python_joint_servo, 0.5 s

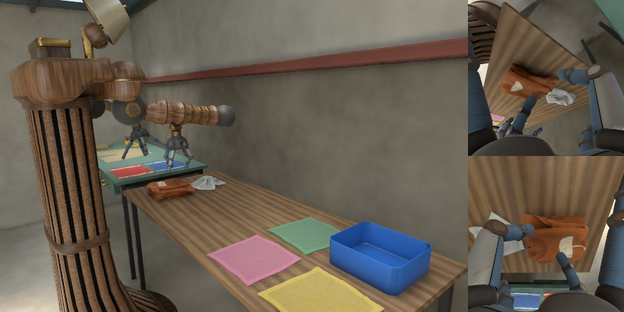R joints 8 82 -95 107 78 -85 -26, 506 170 207, 4 6 -100, -60 80 2, 70, tips 0 -44 179, 145 0 159, 0 45 179, -143 0 161. L joints 98 101 -110 112 113 -58 -102, 476 561 229, 11 -31 -94, 27 92 -28, 67, tips 0 44 178, 146 0 158, 0 -42 178, -145 0 159. Torso joints 381. Base. Camera -379 -1419 649, 62 75 -22, 77 -64 -4
right.servo_j([0.137, 1.429, -1.660, 1.874, 1.354, -1.481, -0.460])
right.gripper.move(0.070)
right.move_thumb(0.000, -0.044, 0.179)
right.move_index(0.145, 0.000, 0.159)
right.move_middle(0.000, 0.045, 0.179)
right.move_ring(-0.143, 0.000, 0.161)
left.servo_j([1.703, 1.769, -1.922, 1.951, 1.973, -1.021, -1.783])
left.gripper.move(0.067)
left.move_thumb(0.000, 0.044, 0.178)
left.move_index(0.146, 0.000, 0.158)
left.move_middle(0.000, -0.042, 0.178)
left.move_ring(-0.145, 0.000, 0.159)
torso.move(0.381)
base.move(0.000, 0.000, 0.000)

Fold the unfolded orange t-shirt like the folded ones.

right.servo_j([0.182, 1.392, -1.646, 1.864, 1.346, -1.433, -0.302])
right.gripper.move(0.052)
right.move_thumb(0.000, -0.034, 0.179)
right.move_index(0.146, 0.000, 0.158)
right.move_middle(0.000, 0.035, 0.179)
right.move_ring(-0.146, 0.000, 0.157)
left.servo_j([1.555, 1.791, -1.976, 1.971, 1.926, -0.965, -1.533])
left.gripper.move(0.052)
left.move_thumb(0.000, 0.036, 0.179)
left.move_middle(0.000, -0.037, 0.179)
left.move_ring(-0.146, 0.000, 0.157)
